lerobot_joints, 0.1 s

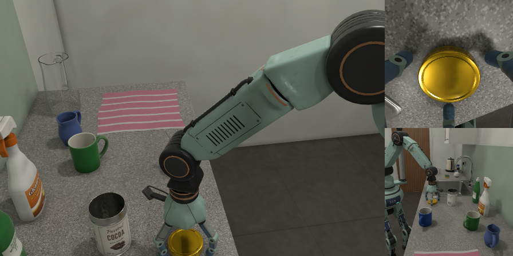R joints -16 32 99 -3 43 127, 482 143 18, 0 0 -100, -33 -94 0, 101, tips 0 -59 147, 51 29 147, -51 29 147. Torso joints 290. Camera 165 543 672, 49 -67 -56, -81 -59 -1
{"j1.pos": -16.1, "j2.pos": 31.5, "j3.pos": 99.1, "j4.pos": -2.8, "j5.pos": 42.8, "j6.pos": 127.3, "grip.pos": 71, "thumb_x.pos": 0.0, "thumb_y.pos": -58.7, "thumb_z.pos": 146.7, "index_x.pos": 50.7, "index_y.pos": 29.2, "index_z.pos": 146.8, "middle_x.pos": -50.7, "middle_y.pos": 29.1, "middle_z.pos": 146.8, "t1.pos": 289.9}

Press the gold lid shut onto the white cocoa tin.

{"j1.pos": -16.2, "j2.pos": 31.5, "j3.pos": 99.2, "j4.pos": -2.8, "j5.pos": 42.9, "j6.pos": 127.3, "grip.pos": 55, "thumb_x.pos": 0.0, "thumb_y.pos": -44.8, "thumb_z.pos": 146.7, "index_x.pos": 40.7, "index_y.pos": 23.2, "index_z.pos": 146.8, "middle_x.pos": -40.7, "middle_y.pos": 23.1, "middle_z.pos": 146.8, "t1.pos": 289.9}
